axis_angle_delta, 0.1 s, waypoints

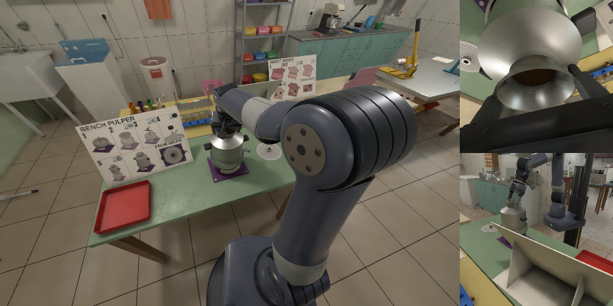R 531 197 243, 41 6 -91, -15 99 0, 93. Camera 19 158 675, 66 3 -75, 5 -100 0

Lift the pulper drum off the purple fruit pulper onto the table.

position: 0.0 0.0 3.0; rotation: 0.23 -0.29 -0.93 0.7; gripper: 8.0
